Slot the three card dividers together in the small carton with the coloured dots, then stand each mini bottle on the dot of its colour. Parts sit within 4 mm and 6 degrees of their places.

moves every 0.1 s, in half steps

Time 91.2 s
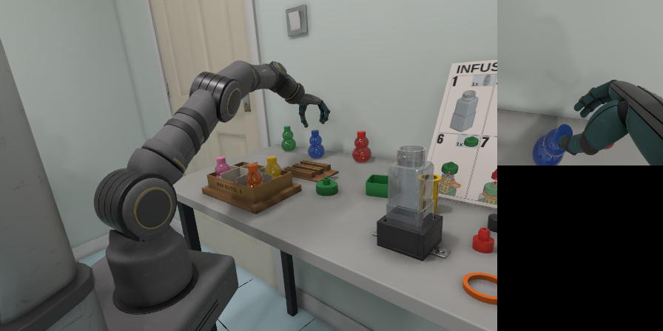C517 R547548502510596527598486513040t513513604i518566605m504566605e481512414

hold
R500500500
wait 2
R502518501t500505500i500495500m500495500
R502534501
R502546501t500505500i500495500m500495500e510506495
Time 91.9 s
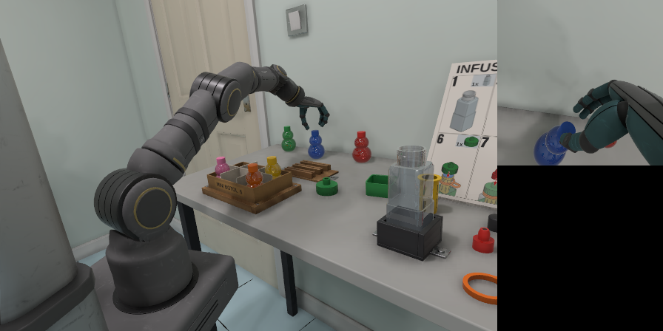C517 R547551502510596527598486513032t513517604i518561605m504561605e481512413

R502544501t500504500i500496500m500495500
R501530498t500504500i500496500m500495500
R500516500t500504500i500496500m500495500
Rt500504500i500496500m500495500
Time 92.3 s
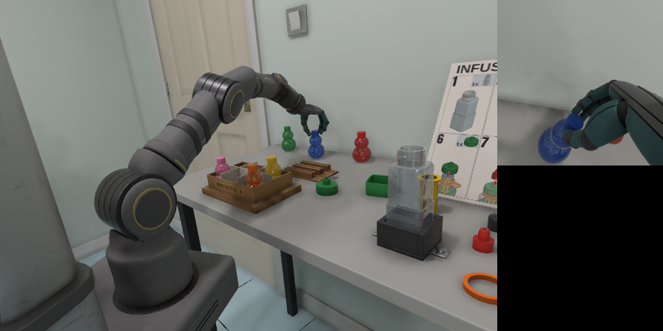C517 R547556502510596527598486513022t513521604i518557605m504556605e482513413

Rt500504500i500496500m500495500
Rt500502500i500495500m500495500
Rt500503499i500499499m500499499
Rt500510497i499495498m500498498
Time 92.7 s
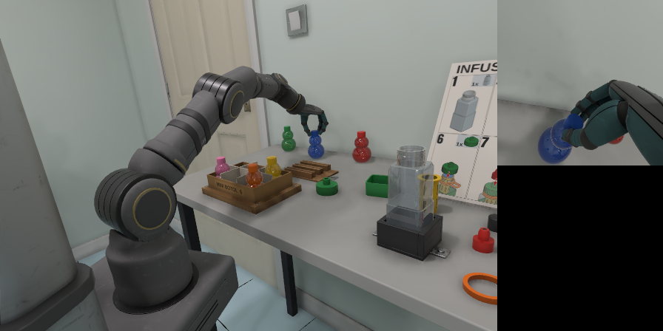C517 R547556502510596527598486513019t513522605i518554605m504553606e482513413

R500496500t501517495i499492497m500496498
R500472500t501517495i499490497m500495498
R499442497m500494498
R491408490500504500500t501516495i500489497
